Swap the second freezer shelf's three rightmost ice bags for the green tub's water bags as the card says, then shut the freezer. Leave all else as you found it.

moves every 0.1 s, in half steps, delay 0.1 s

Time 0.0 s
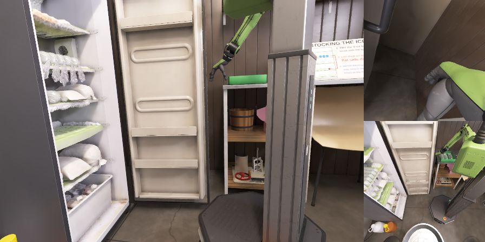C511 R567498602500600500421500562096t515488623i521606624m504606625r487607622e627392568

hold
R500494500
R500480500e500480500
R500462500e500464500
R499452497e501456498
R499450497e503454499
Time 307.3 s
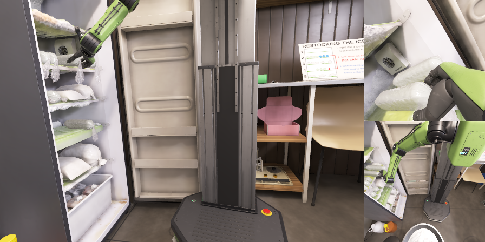C511 R368470510409535522524500597060t515509624i521584625m504584625r487592621e444403503

R489504505498500501500r501502500
R485502504498500501500m500501500r500493501
R483500505
R485500504r500497500
R485500504
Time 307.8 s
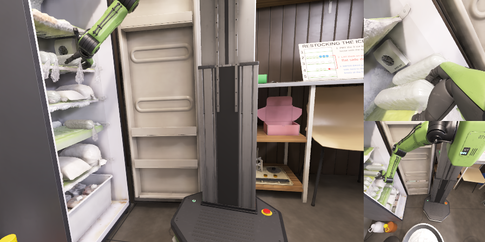C511 R364470512409535522524501597062t515508624i521585625m504585625r488587621e443404502

R485500504498498501500
R487500504
R490498503500500500500
R494498502
R496496501
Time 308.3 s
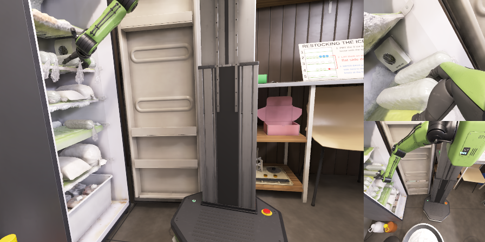C511 R361470512409535522524502597062t515508624i521585625m504585625r488586621e443404500

R498496501
R498496501
R498496501
R496496501
R496496501502500499500
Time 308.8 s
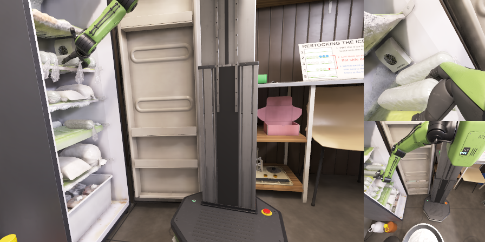C511 R360470513409535522524502597062t515508624i521585625m504585625r488586621e442404500

hold
R498496501
hold
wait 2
Rt500506500i500495500m500495500r500495500
R502496499
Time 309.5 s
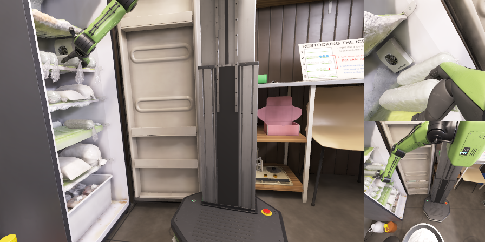C511 R359469513409535522524501597062t515508624i521585625m504585625r488586621e442404500

Ri500495500m500495500r500495500
R500494500502500499500t500505500i500495500m500495500r500495500
R500494500i500495500m500495500r500495500
R500494500t500504500i500495500m500495500r500495500
R500496500500500500500t500504500i500495500m500495500r500495500
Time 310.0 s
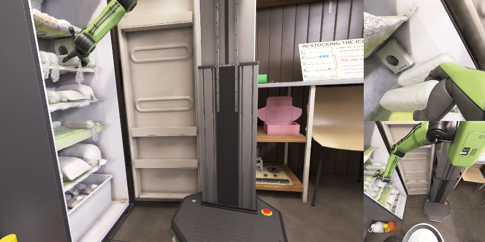C511 R359468513409534522524499597046t515516624i521577626m504577625r488577622e442403500

R500496500t500504500i500495500m500495500r500495500
R502494499502500499500t499504500i499500500m500495500r500495500
R502494499t500499500i500501500m500495500r500495500
R499494498502498501500t501505499i500496499m500499499
R502492499t502511499i500492499m500498499
